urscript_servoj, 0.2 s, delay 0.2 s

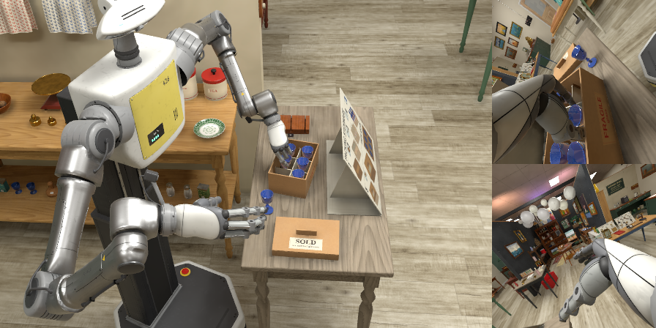R joints 15 57 22 115 -89 62 -127, 530 -291 1410, 22 88 -43, 98 -17 14, 104, tips 9 -10 133, 25 112 135, 7 113 135, -11 113 131. L joints -32 71 -29 120 17 -12 -7, 317 432 889, 28 20 -94, -54 84 1, 31, tips 13 -16 134, 17 -79 135, 7 -48 68, -11 -46 60. Torso joints 918. Base. Camera 948 -977 2238, -37 65 -66, 89 45 -6
servoj([0.2607, 1.0007, 0.3879, 2.0131, -1.5496, 1.0877, -2.2199]) # right
rq_move(0) # right
set_thumb([0.009, -0.010, 0.133]) # right
set_index([0.025, 0.112, 0.135]) # right
set_middle([0.007, 0.113, 0.135]) # right
set_ring([-0.011, 0.113, 0.131]) # right
servoj([-0.5500, 1.2448, -0.5127, 2.0921, 0.2919, -0.2144, -0.1155]) # left
rq_move(179) # left
set_thumb([0.013, -0.016, 0.134]) # left
set_index([0.017, -0.079, 0.135]) # left
set_middle([0.007, -0.048, 0.068]) # left
set_ring([-0.011, -0.046, 0.060]) # left
set_torso([0.918])
set_base([0.000, 0.000, 0.0000])

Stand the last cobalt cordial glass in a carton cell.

servoj([-0.5546, 1.2573, -0.5048, 2.1010, 0.2961, -0.2146, -0.1093]) # left
rq_move(170) # left
set_thumb([0.013, -0.015, 0.134]) # left
set_index([0.017, -0.085, 0.135]) # left
set_middle([0.007, -0.048, 0.078]) # left
set_ring([-0.011, -0.044, 0.069]) # left
set_base([0.000, 0.000, 0.0001])
